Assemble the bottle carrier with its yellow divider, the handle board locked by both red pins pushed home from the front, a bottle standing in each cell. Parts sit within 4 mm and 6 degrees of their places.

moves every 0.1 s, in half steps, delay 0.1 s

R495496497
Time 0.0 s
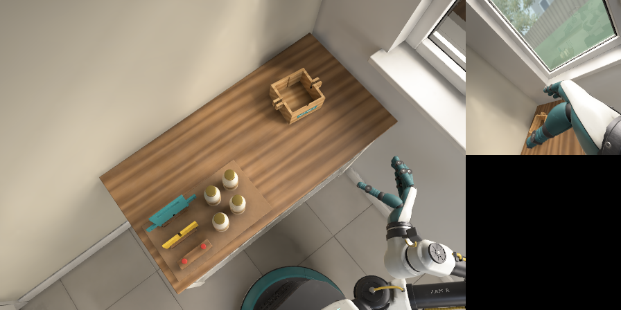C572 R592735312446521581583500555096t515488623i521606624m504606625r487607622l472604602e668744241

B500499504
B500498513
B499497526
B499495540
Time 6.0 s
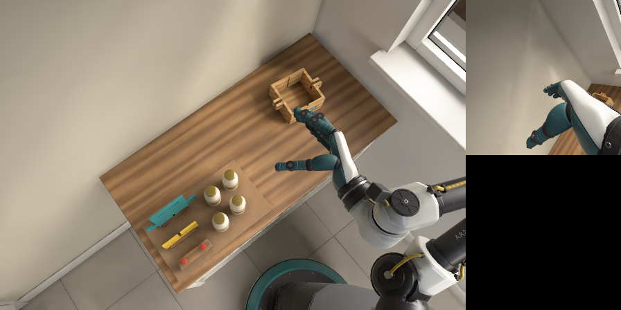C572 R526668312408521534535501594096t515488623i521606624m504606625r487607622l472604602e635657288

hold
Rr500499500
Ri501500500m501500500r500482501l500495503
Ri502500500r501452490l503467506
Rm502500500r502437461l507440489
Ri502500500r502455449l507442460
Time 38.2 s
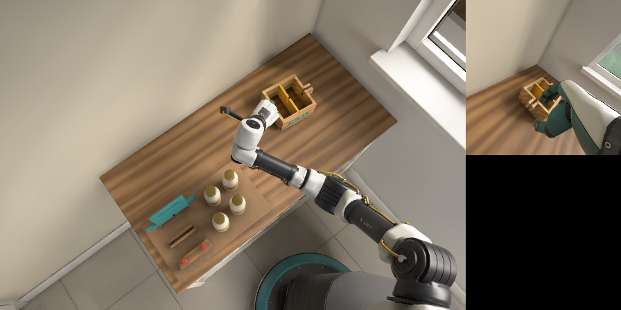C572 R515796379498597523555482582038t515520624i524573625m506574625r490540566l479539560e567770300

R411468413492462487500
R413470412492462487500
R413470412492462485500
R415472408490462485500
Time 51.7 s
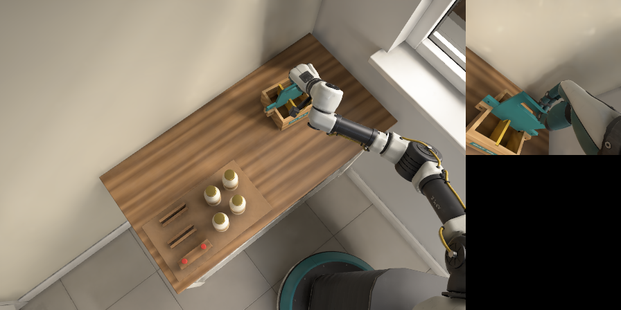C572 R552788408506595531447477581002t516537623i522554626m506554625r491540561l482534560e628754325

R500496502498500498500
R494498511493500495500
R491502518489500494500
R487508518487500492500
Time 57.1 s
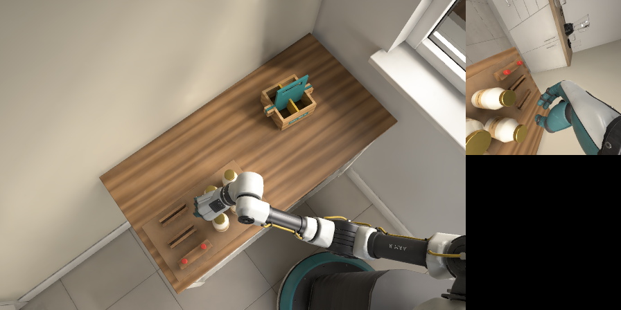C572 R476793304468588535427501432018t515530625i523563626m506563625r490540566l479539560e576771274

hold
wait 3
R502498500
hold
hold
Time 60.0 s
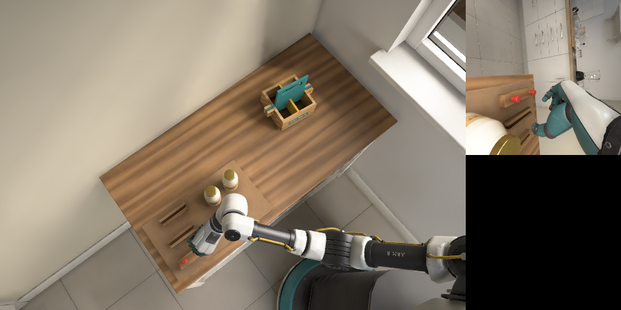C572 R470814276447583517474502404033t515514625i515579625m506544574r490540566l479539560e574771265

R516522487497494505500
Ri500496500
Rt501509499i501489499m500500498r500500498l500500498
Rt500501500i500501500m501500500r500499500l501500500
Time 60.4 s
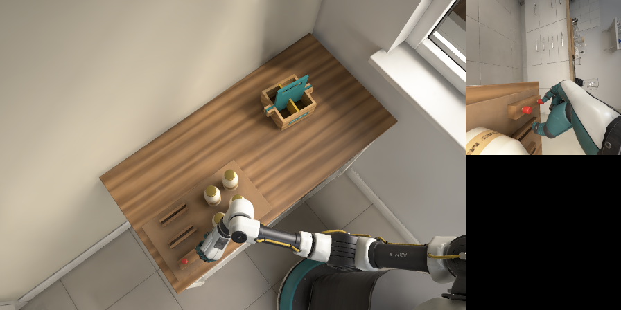C572 R472819274444582513478500403029t515515625i515576625m506543574r490540566l479539560e576773265

Ri500503500m500500501r500500501l500500501
R502504498t500504500i500496500m500500501r500500501l500500501
R500516498t500505500i500495500
R500524500t500506500
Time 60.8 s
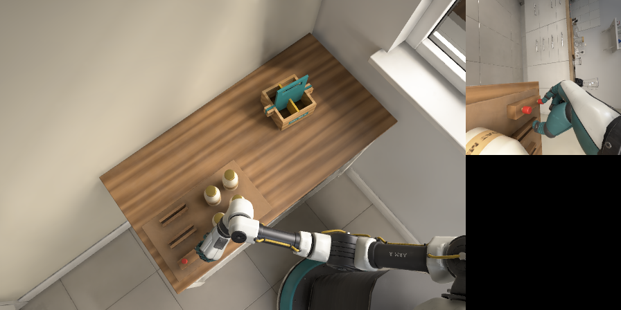C572 R472819274444582513478500403026t515518625i515575625m506543574r490540566l479539560e576773265

R498526500500502500500t500505500i500496500
R498526500t500505500i500495500
R500526498t500505500
R502518498502500500500t500505500i500495500
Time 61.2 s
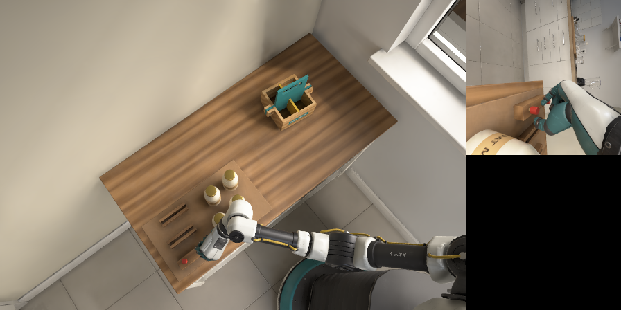C572 R471825274444582513477499403015t515525625i515568625m506543574r490540566l479539560e575772266

R502508498t500505500i500495500
Rt500505500i500495500
Rt499505500i500495500
Rt499505500i500495500
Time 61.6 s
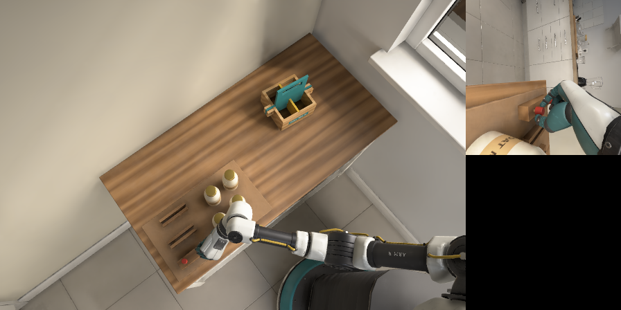C572 R471828274444582513477500403006t515531625i516562626m506543574r490540566l479539560e574771266

Rt500504498i500495498
Rt502511496i502489496m500500497r500500498l500500498
Rt502517494i503484494r500500497l501500497
Rt502518494i503484494m500500497
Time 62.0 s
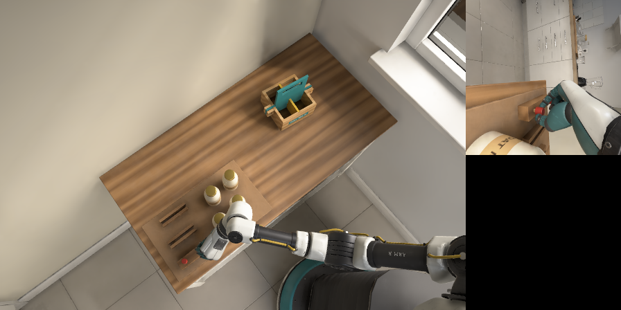C572 R471828274444582513477500403004t515533624i516560625m506544573r490540565l478539559e574771266

Rm500500497r500500497l501501497
Rm500500497r500500497
Ri502484494l502499500
hold
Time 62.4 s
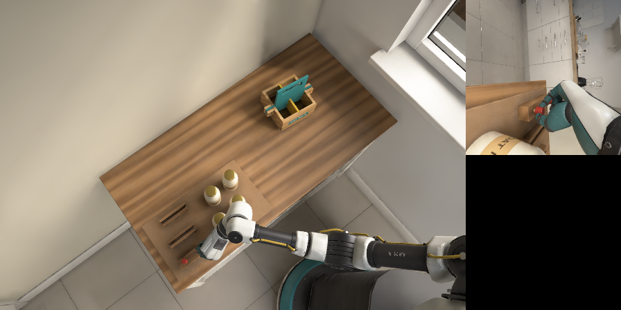C572 R471828274444582513477500403004t515533624i516560625m506544569r490540561l479540555e574771266

Rm500500499l501499501
Rl501499501
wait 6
R500472498
R500446498
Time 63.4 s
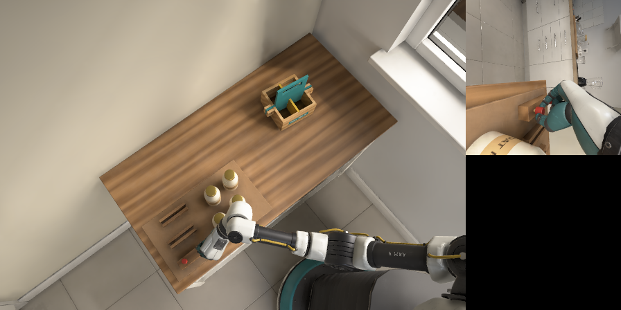C572 R471828274444582513477500403004t515533624i516560625m506544568r490540561l480538557e574771266

R502428498
R508428499496504499500
R525444502487518496500
R546466507476532492500
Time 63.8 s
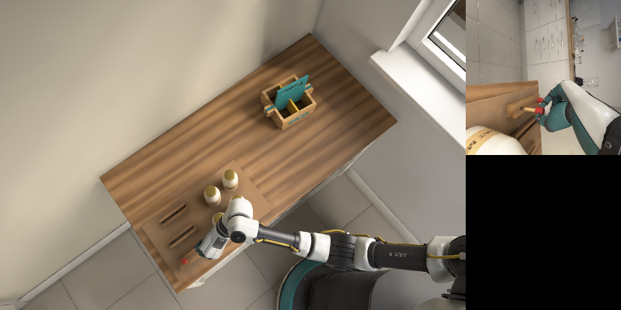C572 R472816274445582513476499403004t515533624i516560625m506544568r490540561l480538557e576773265

R565478512466544489500
R575480516462550490500
R580484518460550490500
R576488522458550492500
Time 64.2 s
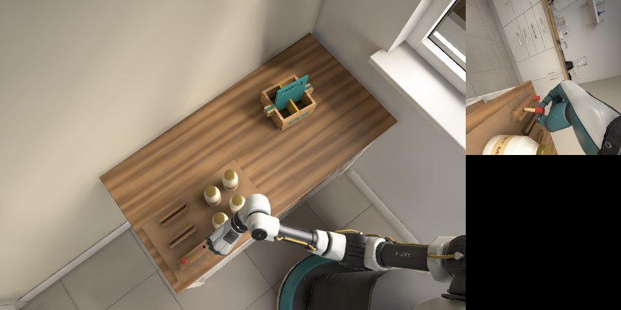C572 R486810277455589508445480419004t515533624i516560625m506544568r490540561l480538557e594784267

R573492527456552493500
R572494531457552495500
R568496536457548495500
R567500542455548495500
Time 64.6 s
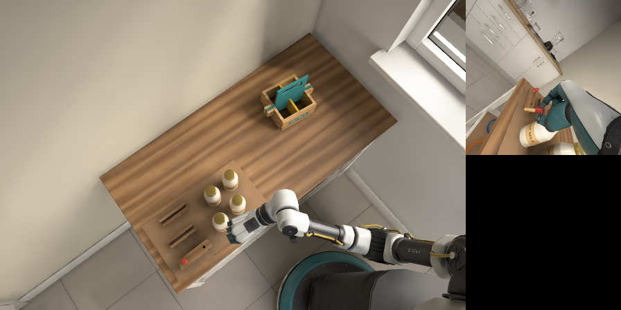C572 R501809283460592496420463453004t515533624i516560625m506544568r490540561l480538557e614789273

R562500547453548495500
R559502551451546496500
R555504556451544496500
R552506559450542494500
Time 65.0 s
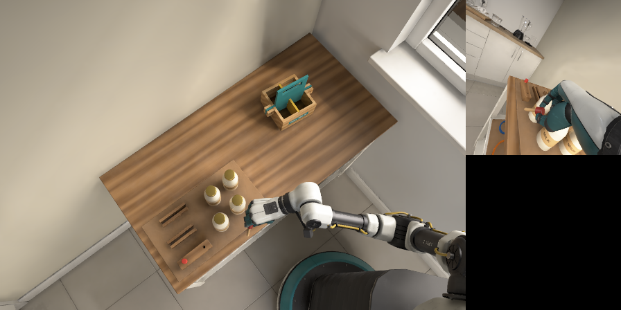C572 R512810292460589480410457490004t515533624i516560625m506544568r490540561l480538557e629787282

R548508561450542492500
R546510564448542492500
R545512566448542490500
R543514566447540488500
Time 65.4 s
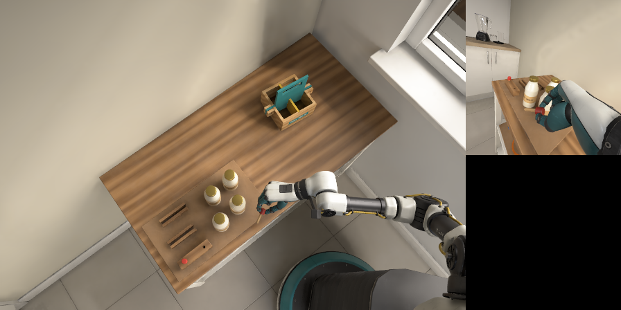C572 R524812306455579460412468536004t515533624i516560625m506544568r490540561l480538557e646778298

R539514567447540488500
R537514565449542488500
R534514561449542488500
R534514559449542488500
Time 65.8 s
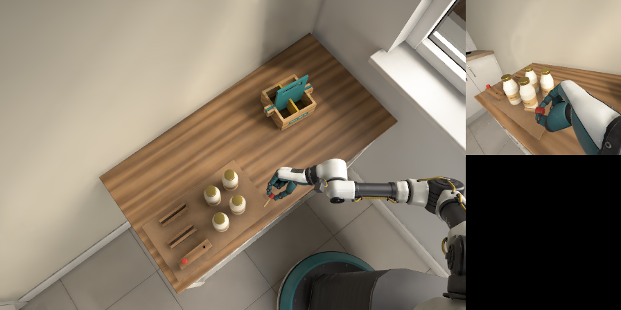C572 R531814318448568448424491564004t515533624i516560625m506544568r490540561l480538557e651771305

R533516558450544490500
R533514556452544491500
R531514554453544495500
R528514550455542497500
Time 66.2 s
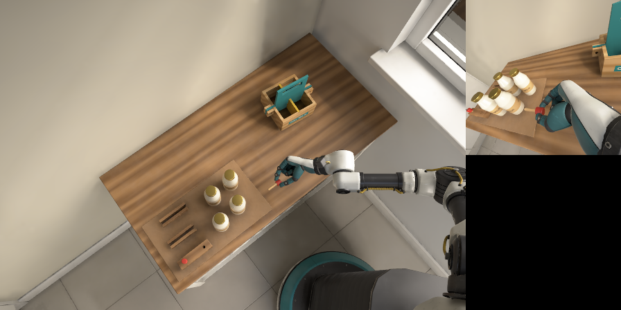C572 R538817330436552444447523582004t515533624i516560625m506544568r490540561l480538557e655765310

R520510537463534498500
R514506526473526498500
R506500511486514500500
R503500504
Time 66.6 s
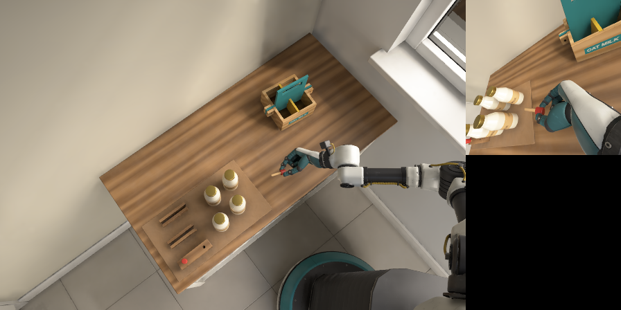C572 R542819339424539449468546583004t515533624i516560625m506544568r490540561l480538557e657762312

hold
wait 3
R497496496
hold
R497496496
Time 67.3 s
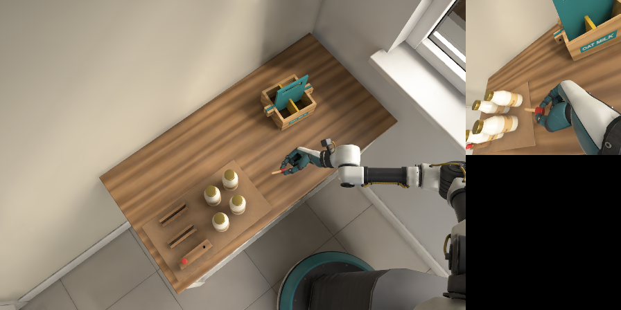C572 R542819340422538450470548583004t515533624i516560625m506544568r490540561l480538557e657762312

hold
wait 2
B501499496
B505497484
R498498498 B510494467
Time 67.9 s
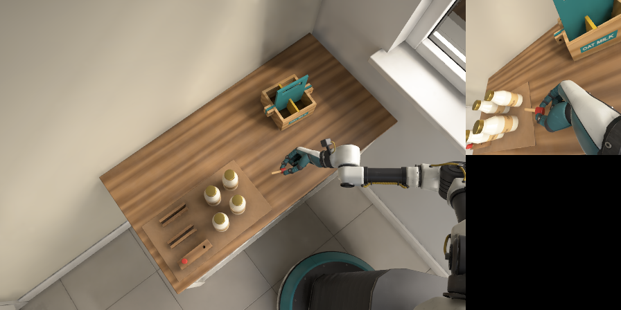C572 R543819341422538450470548583004t515533624i516560625m506544568r490540561l480538557e657762312

B514491451
B517488441
B519487435
B519487434
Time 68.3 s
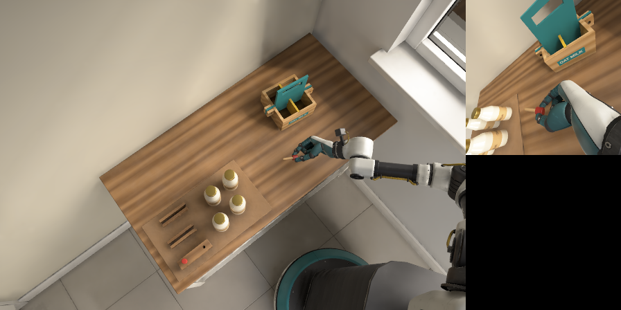C572 R558819357415538463483548586004t515533624i516560625m506544568r490540561l480538557e669762311

B518488439
B515490450
B511493463
B505496481
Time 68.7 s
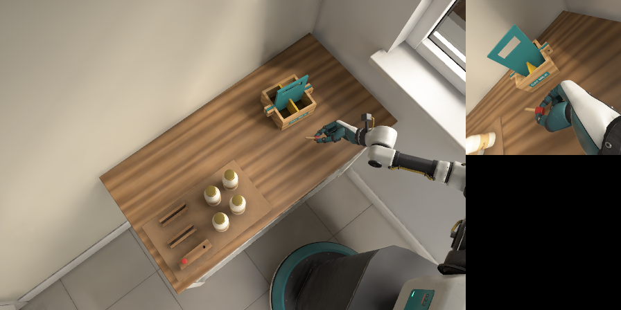C572 R577820371411538476497548588004t515533624i516560625m506544568r490540561l480538557e677762308

hold
hold
hold
hold
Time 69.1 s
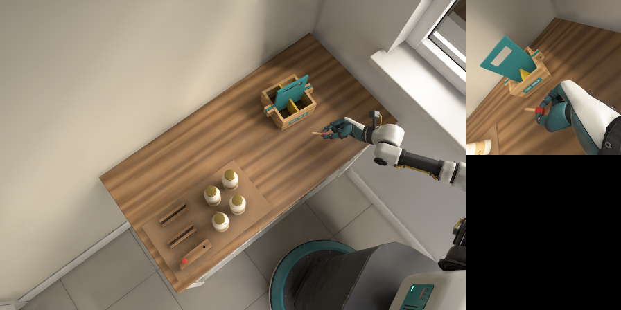C572 R581819373410538479500548588004t515533624i516560625m506544568r490540561l480538557e679762308

hold
R505498507490508504500
R517498516479518509500
R526500524468528515500
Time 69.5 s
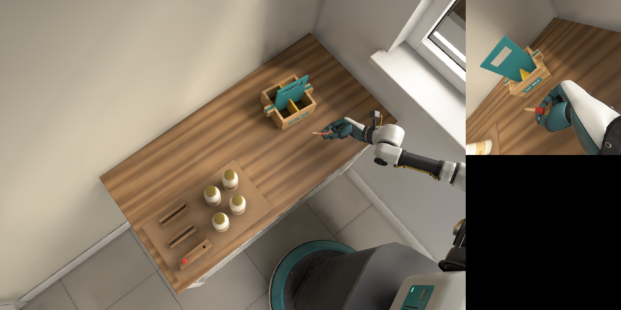C572 R582819374408535481502551586004t515533624i516560625m506544568r490540561l480538557e680761308

R527504530460536518500
R525512532456542519500
R522516535457546521500
R518518540457546521500
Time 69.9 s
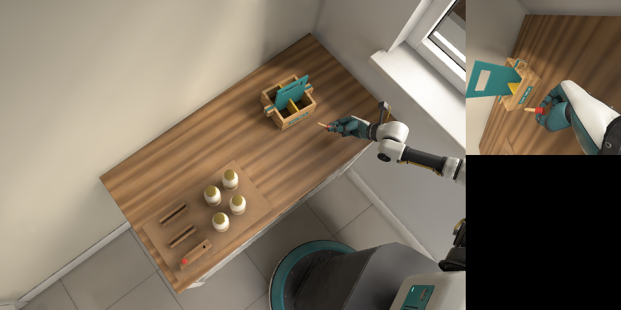C572 R587821382402520498514574566004t515533624i516560625m506544568r490540561l480538557e679761309

R513516543459546521500
R503516544456546517500
R491516544454544513500
R473512545457538513500
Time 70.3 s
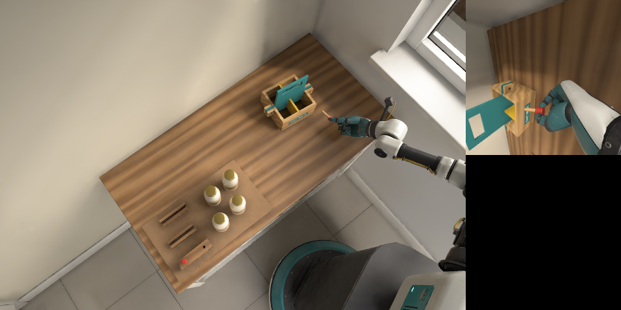C572 R590825392404510526519592534004t515533624i516560625m506544568r490540561l480538557e673765310

R462510542465530512500
R460506541477520508500
R465502536486510504500
R479498522
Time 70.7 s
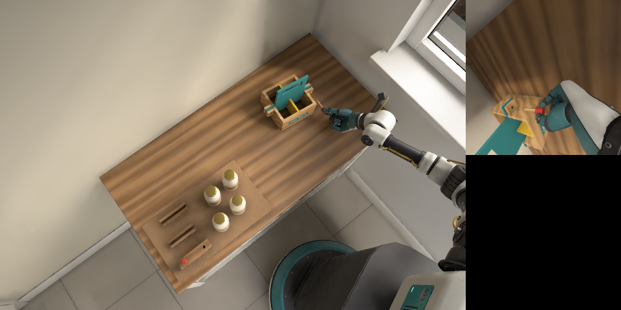C572 R584827401409510541516598510004t515533624i516560625m506544568r490540561l480538557e663770312

R493496507
hold
hold
hold
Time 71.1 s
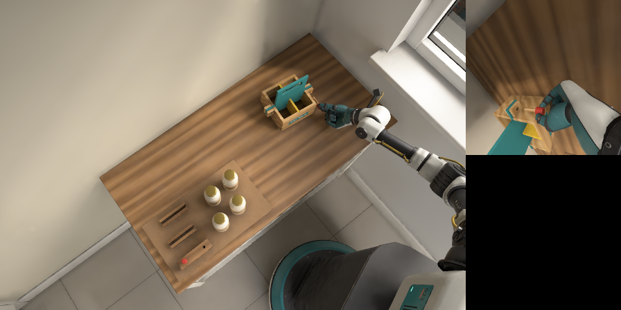C572 R581827404410511542515599508004t515533624i516560625m506544568r490540561l480538557e658771314

hold
R500496498
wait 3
R495494505
R490494512
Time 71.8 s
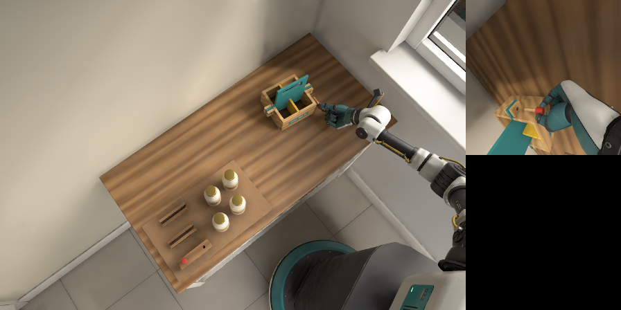C572 R581827404410511542516598508004t515533624i516560625m506544568r490540561l480538557e658770314

R486494516
R486496516
R488496514
R492496511500502500500
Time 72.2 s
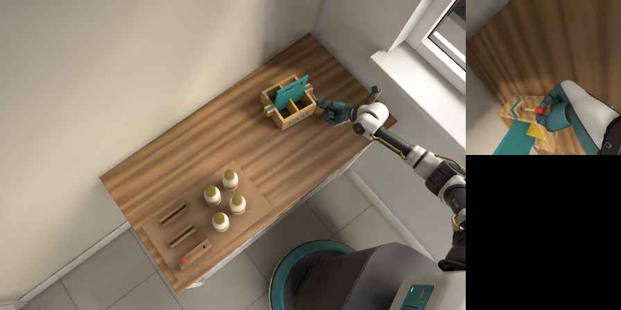C572 R579827408410511542515598508004t515533624i516560625m506544568r490540561l480538557e653771316

R494496511
R493496509
R495496505500500500500
hold
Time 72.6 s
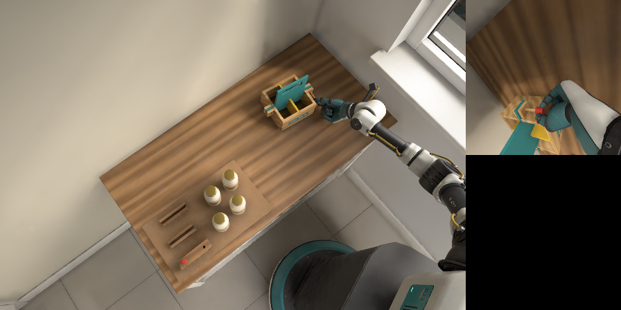C572 R578827410410511543515599508004t515533624i516560625m506544568r490540561l480538557e650771317

hold
hold
R495496507
R488496516
R485496523
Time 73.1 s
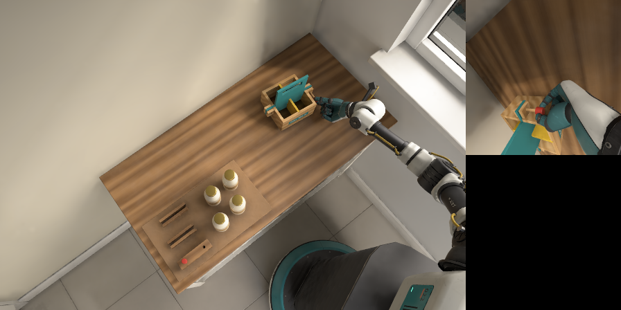C572 R577827412410510543515599508004t515533624i516560625m506544568r490540561l480538557e647770318

R485496521
R486496516
R490494512
R495494507
